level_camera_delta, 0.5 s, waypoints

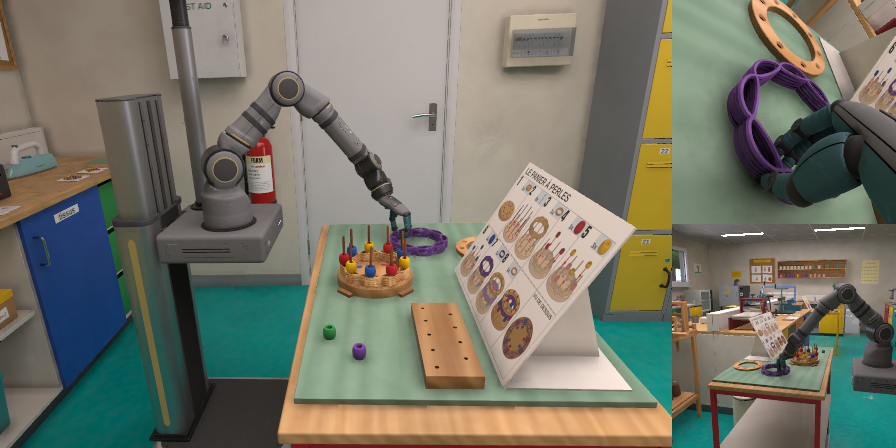R 166 466 1217, 0 100 0, 70 0 -71, 7, tips 12 30 104, 19 50 105, 5 49 105. Base. Camera 495, -1 33 94, 100 3 0

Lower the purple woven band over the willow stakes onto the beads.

R500409500499500500493t501511497i500497499m499495497 B500500500
